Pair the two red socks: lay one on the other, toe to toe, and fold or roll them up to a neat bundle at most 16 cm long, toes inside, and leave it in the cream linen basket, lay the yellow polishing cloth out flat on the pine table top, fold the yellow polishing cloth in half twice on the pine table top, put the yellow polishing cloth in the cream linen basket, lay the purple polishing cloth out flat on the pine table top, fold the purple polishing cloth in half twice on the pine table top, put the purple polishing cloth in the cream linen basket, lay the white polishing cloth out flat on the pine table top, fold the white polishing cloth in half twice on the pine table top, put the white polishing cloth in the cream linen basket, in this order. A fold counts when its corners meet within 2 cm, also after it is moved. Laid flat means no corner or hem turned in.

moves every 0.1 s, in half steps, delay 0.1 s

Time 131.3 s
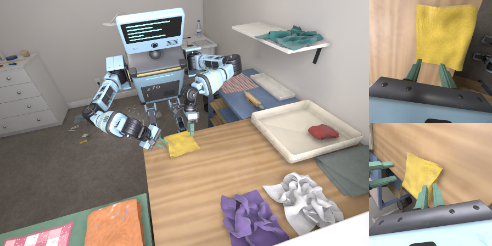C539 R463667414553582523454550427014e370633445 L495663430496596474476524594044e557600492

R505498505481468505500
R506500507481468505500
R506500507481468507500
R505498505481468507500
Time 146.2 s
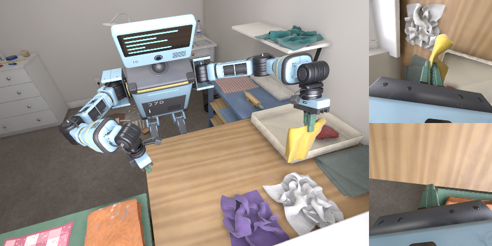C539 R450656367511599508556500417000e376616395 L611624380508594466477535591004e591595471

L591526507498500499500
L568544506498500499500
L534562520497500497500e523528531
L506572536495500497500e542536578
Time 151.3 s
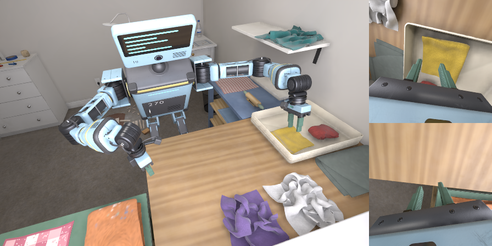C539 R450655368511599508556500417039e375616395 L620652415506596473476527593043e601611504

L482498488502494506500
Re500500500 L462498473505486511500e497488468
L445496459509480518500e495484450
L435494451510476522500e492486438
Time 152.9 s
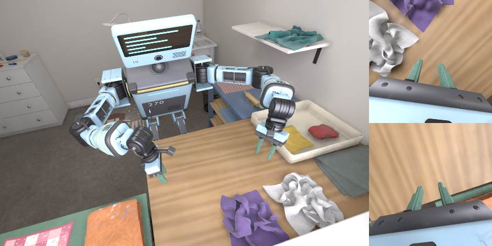C539 R468657358524597498509496400039e387617393 L569653376480596481430500572040e589607464

R544504478498536492500 L446508454497490503500
R543504476500536492500 L446508454499490502500
R543506476500536492500 L446510454498490501500
R543500476497536490500 L444506455496492501500
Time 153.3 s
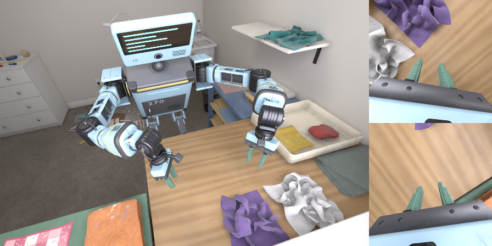C539 R478658353527596491481496402039e394617393 L557655367481596478425500566040e583607455

R543500476497536490500 L445506457497492503500
R543502476500536492500 L444506455499490502500e459496457
R543502476500536492500e542498501 L446506453498490501500
R543502476498536492500e542492503 L446506454496490501500
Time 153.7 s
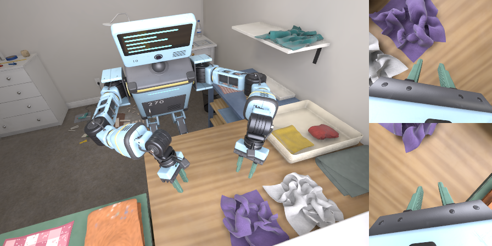C539 R487658348530594482455497411039e402618393 L545656357481595475420500560040e575607446

R543498476498536492500 L446502454496490501500
R542504478498534492500 L447506456499490502500
R534502480498528494500 L455506463499492502500
R523502485499522496500 L468506473498494501500
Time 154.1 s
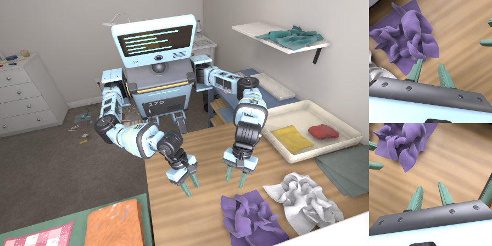C539 R496658342529592473434499425039e412617394 L533657347481594472416500555040e565608438

R512500492499512496500 L484502486
hold
hold
R500500500
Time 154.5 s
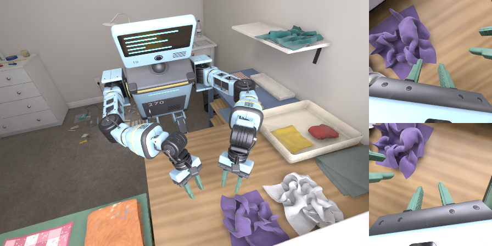C539 R498658341529591471428500431039e416617395 L530658345482594471415500553040e560608435

hold
B500504500
B500511500
B500519500
B500526500
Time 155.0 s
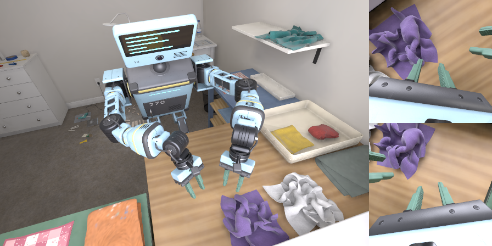C539 R501658342529591471428500430039e418617396 L532658345482594471415500553040e562608435

B500530500
B500532500
B500532500
B500530500
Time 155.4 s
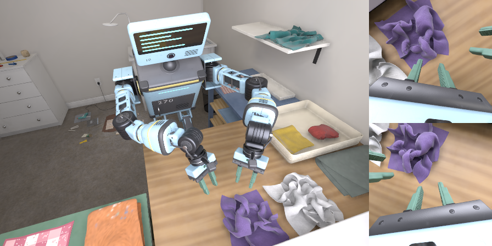C539 R514659345529591471428500430039e430617399 L546658349482594471415500553040e574608438

B500525500
B500520500
B500513500
hold
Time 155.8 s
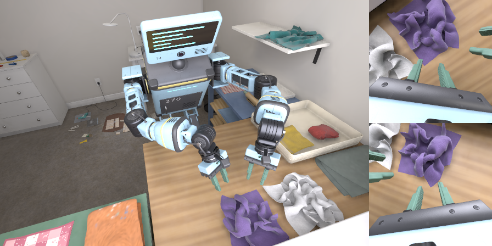C539 R524659347528591471428500430039e441617402 L556658351482594471415500553040e585608441

hold
hold
R502510493502508501500 L498510494498504501500 B500501500
R507522488503518503497 L501522489495508503500
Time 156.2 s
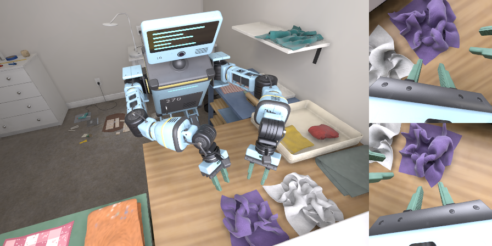C539 R524659347528591471428500431039e442617402 L556658351482594471415500553040e586608441

R510536485503526503500 L500534484493514506500
R509542479505532503500 L496540478493516506500
R508546475505534505500 L491542475493518506500
R509546479505532505500 L494544479491516506500
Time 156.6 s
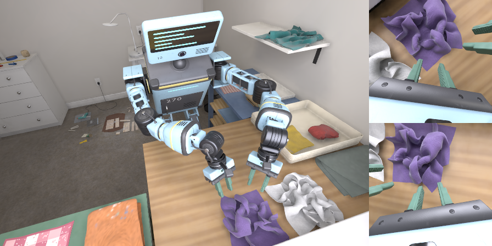C539 R526666343520593469415500447036e451619405 L556665347475592469421500562040e585614440

R507546488503522503500 L498546486495510505500
R503546495501510502500 L500544494497504503500
R499542498500504500500 L497540497498502501500
R499534498 L500534500
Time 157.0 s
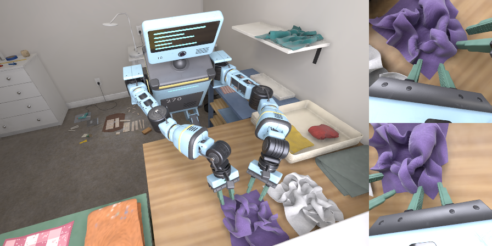C539 R527676341513594469409499459036e463621411 L555675345470590468426499567040e582621438

R502518499 L500518500
R500512500500500500497 L502510501500500500497
L502510499502500499500
hold
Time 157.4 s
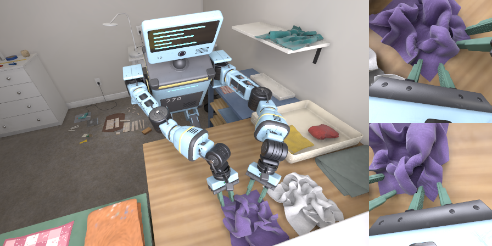C539 R528678341514594468408500460033e464623411 L555677344470589467426500567037e581623439

hold
hold
R499510498501500502496 L502510499502500499494
R499510498501500502490 L502510499502500499490
R498510499
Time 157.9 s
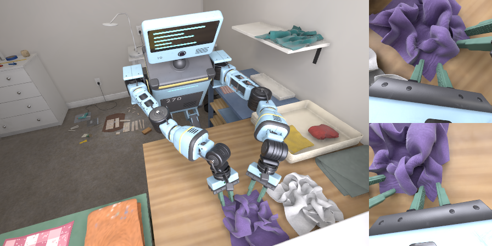C539 R528678341514594468408500460029e465623411 L555677344470590467426500567031e581623438

R496510499500500500495 L501510502502500499492
hold
R498510499502502501495 L501510502502502499494
hold
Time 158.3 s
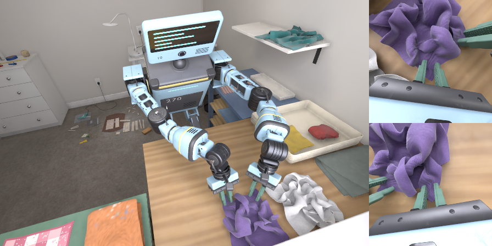C539 R528678341515594468408500460018e463623411 L555677344470590467426500567019e581623438

R498510499501500502496 L502510499502500499495
R498510499
R498510499501500502497 L500510500502500499497
hold
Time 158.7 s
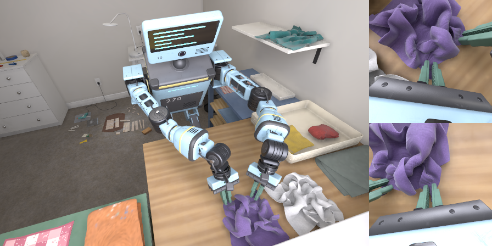C539 R528678341514594468408500460009e464623411 L555677344470590467426500568008e581623438

R498510499502502499500
hold
hold
hold
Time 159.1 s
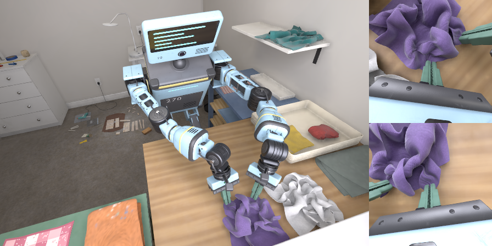C539 R528678341514594468408501461003e464623411 L555677344470590468427500568002e581623438

L501510502500500500495
hold
L500510500502500499500
hold
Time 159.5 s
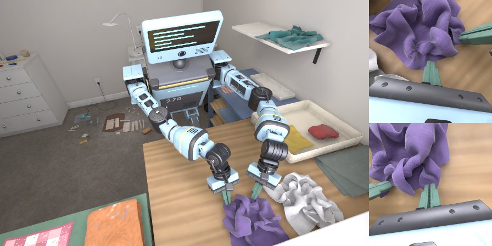C539 R528678341514594468408501461003e464623411 L555677344470589467427500568000e581623439

hold
hold
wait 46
R494496500501498502500 L499494498502500499510
R488486501501496502500 L497478495502498499514
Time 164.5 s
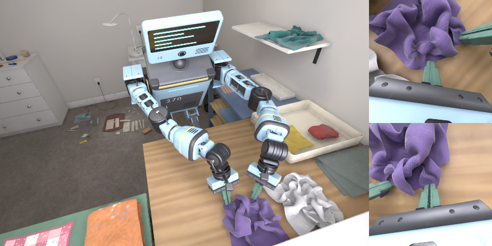C539 R528678341514594468408501461003e464623411 L555677344470590467427500568000e581623438

R484484502500490500500 L497470497503496497500e496474499
R480488503500482500500 L500474506505492497505
R478494504500478500500 L505480509505490497500
R480498501500476500500e456502483 L506486509505490497506
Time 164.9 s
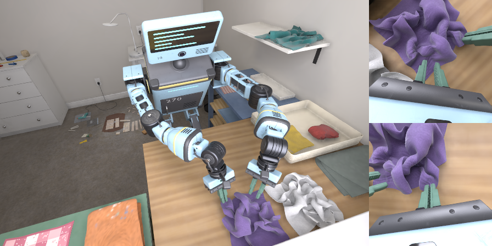C539 R523676342517594470413500450003e454624406 L555672345474591469423500564019e581618438

R480500501500476500500e460498484 L506486507505490497500
R480500501500476500500 L504484507505490497505
R480498501500476500500 L505484509505492497500
R480498501500478500500 L505484509505492497506
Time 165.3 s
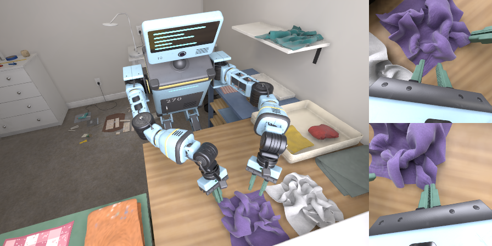C539 R519675342522594473424500436003e445624403 L556668347478593471419500559030e582615438

R480500503502478499500 L505486509505490495500
R480500503502478499500 L504486507505490495504
R480498501500480500500 L504486507505492497500
R484498502500482500500 L502488506504494499500
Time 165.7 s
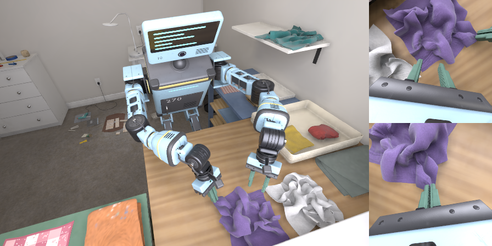C539 R515675342526594478434501425003e440625402 L557665348483595472415500553040e582613439

R490500501 L501494504502496499500
R498500501500496500500
hold
R500500500
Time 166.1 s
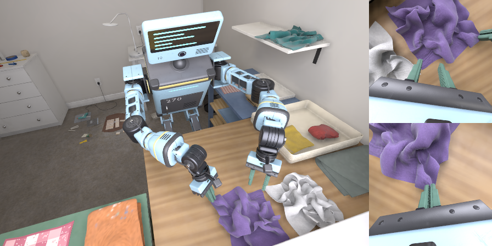C539 R513675343527594479439500421003e438625401 L557664349484595473414500551040e582612439

hold
hold
hold
L498500499
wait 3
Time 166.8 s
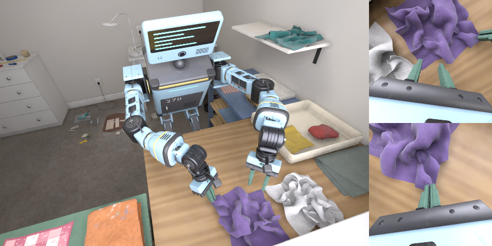C539 R513675343527594479439500421003e437625401 L557664349484595473414500551040e582612438

L505520488504504499500
L509542479505508497500
L505554480505508497500
L503550487501506498500
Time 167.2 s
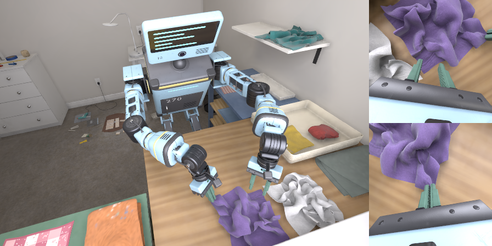C539 R513675343527594479439500421003e438625401 L558670346484596476416500555040e576614436

L501544496
L502534499500500500500
L502520499
L502508499500500500497
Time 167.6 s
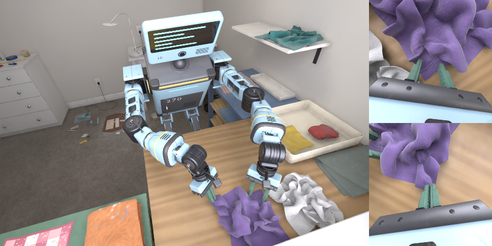C539 R513675343527594479439500421003e438625401 L558678345484596477417500556040e571620434

L500508500500500500496
hold
L500508500502500499503
hold
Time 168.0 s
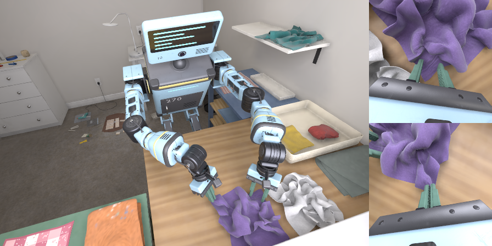C539 R513675343527594479439500421003e438625401 L558678345484596477417500556036e571620434

hold
hold
L500508500500500500493
L500510500500500500490
L500510500500500500490
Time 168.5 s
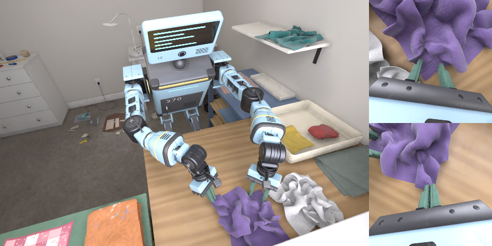C539 R513675343527594479439500421003e438625401 L558678345484596477417500556037e570620434

L500510500500500500490
hold
L500510500500500500495
hold
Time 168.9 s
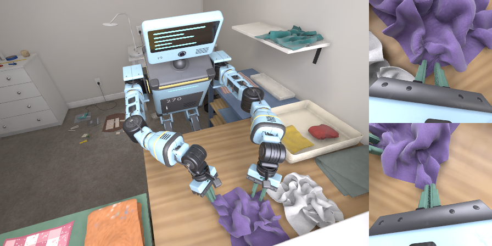C539 R513675343527594479439500421003e438625401 L558678344484596477417500556015e571620434

L502510501501502498494
hold
L500510500502500499497
L500510500500500500500
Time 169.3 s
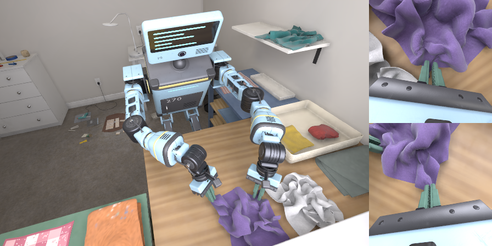C539 R513675343527594479439500421003e437625401 L558678344484596477418500557008e570620434

hold
hold
L501510502502500499495
hold
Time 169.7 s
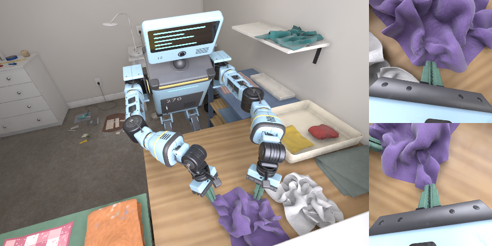C539 R513675343527594479439500421003e438625401 L558678344484596477418500557002e570620434

hold
hold
R493502514500498500500 L496510518502498499500
R486502526500496500500 L493508537504496499510e560488523
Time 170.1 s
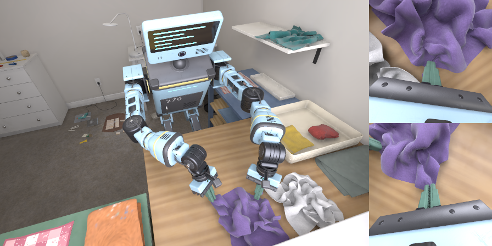C539 R513675343527594479439500421003e437625401 L558678345485596477418500557000e570620434

R480500534500496500500 L493508552505496497507
R481500538500494500500 L490508556505494497517
R479502539500494500500 L487508558506494498500
R481502536500496500500 L487508558508496498520
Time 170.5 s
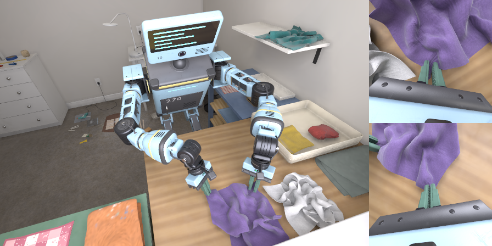C539 R509675351528594480442500419003e428627400 L556678355487597479416501554010e583617439

R484500531500496500500e466498499 L487508553508496498500
R486500526501496502500 L489506544506496498500
R492500517 L496494530506498498500
R497502505502498499500 L502478516507498496508
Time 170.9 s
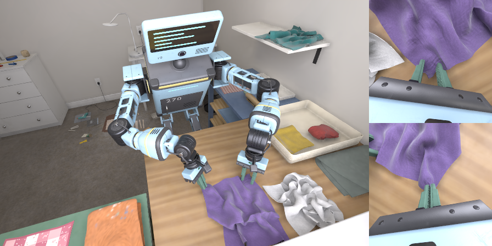C539 R506675357528594480444499417003e421627400 L554678365489598482414500552029e591615444

L505462509507500496500
L505454511509500495508e492468494
L508458512511500493500
L505466509509500494500
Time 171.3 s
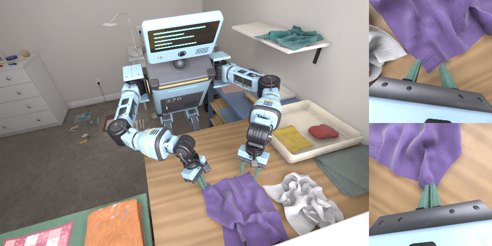C539 R506675358529594481444500417003e420628400 L555670367493599488414500551045e591611444

L503482505
hold
hold
hold
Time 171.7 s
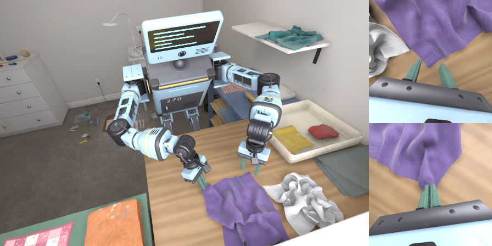C539 R506675358529594481445500417003e420628400 L556666368495599491414500551045e590608443

L497512495505492497500
L493526489511486495500
L490540486513484494500
L493548489511486495500
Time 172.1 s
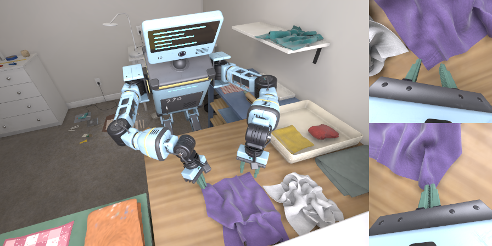C539 R506675358529594481445500417003e420628400 L555670367497600496411500546045e586609441

L496546493507492496500
L499538498
L502522499
hold
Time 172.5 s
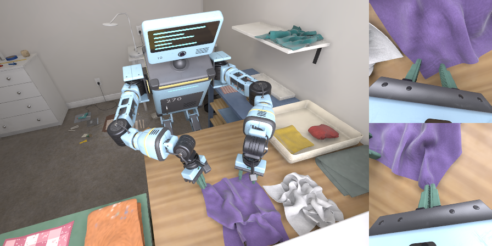C539 R506675358529594481445500417003e420628400 L554678365500600500409500541045e579614437

hold
hold
L500508500499500498494
L500508500499500498490
hold
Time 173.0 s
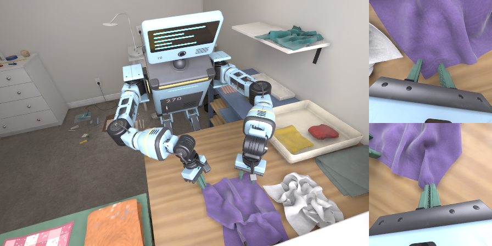C539 R506675358529594481445500417003e420628400 L554678365500600500409500541036e580615437

L502508499500500500490
hold
R500500500 L502508501500502500495
hold
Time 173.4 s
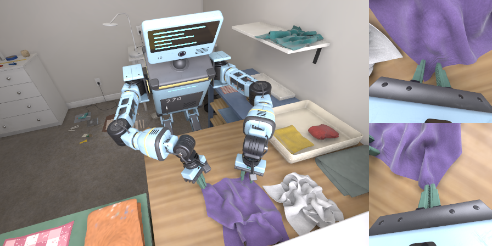C539 R506675358529594481445500417003e420628400 L554678365500600500409500541021e580615437

L502508499501500498493
L502508499501500498500
L500508500500502500495
hold
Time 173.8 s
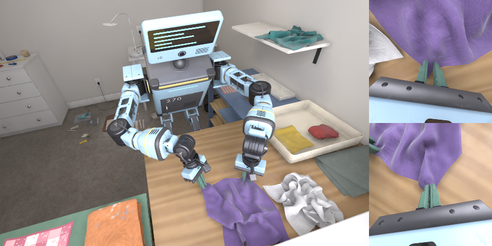C539 R506675358529594481445500417003e420628400 L554678365500600500409500541010e579615437

L502508501500500500496
hold
hold
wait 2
L500508500502502499495
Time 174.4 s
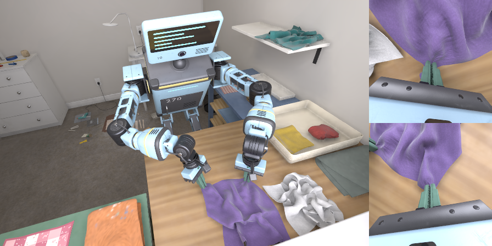C539 R506675358529594481445500417003e420628400 L554678365500600500409500542003e580615437

hold
L501508502500500500500
hold
hold
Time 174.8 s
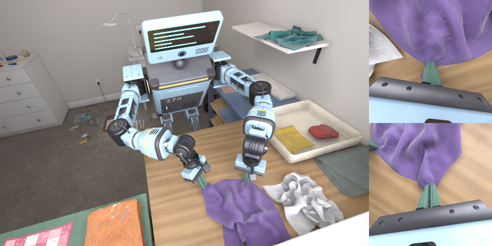C539 R506675358529594481445500417003e420628400 L554678365500600500409500542000e580615437

R482500496500498500500 L502508506500502500514
R461498494500494500500 L501508512500502500525e511494503
R447498496500494500500 L497506519502504499500
R445500504500494500500 L495506526502506499510
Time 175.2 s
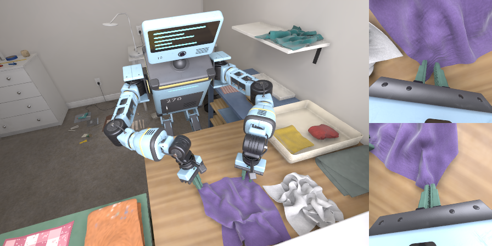C539 R500675357529594482447500415003e416628400 L554678367500600499410500543024e581614438

R445500517 L491508536502508499500
R446500529501498502500 L487508545500508500500
R454500544503500503500e447494510 L482508557500508500500
R463502556503500505500 L482508565502506499500
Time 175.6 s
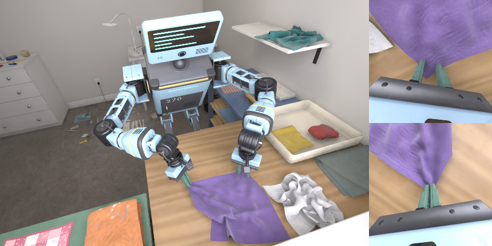C539 R489675362529594482449500414003e404629402 L551678374500600499412500548029e587613441

R467502563504500507500 L483508569502504499500e536490526
R470502564504500507500 L483508569502504499500e534490526
R474502557504500507500 L484508564e526496520
R480502549 L487508553e521496517
